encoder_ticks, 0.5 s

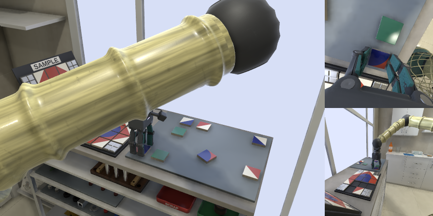R joints 125 57 31 110 -80 -57 -34, 669 -411 34, 0 0 -100, -96 27 0, 56. Torso joints 675. Camera -93 -598 630, 86 13 -50, 15 -99 1
3470,2691,2395,3294,1136,1394,1661,56,675

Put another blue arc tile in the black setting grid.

3463,2695,2401,3294,1130,1394,1663,43,675
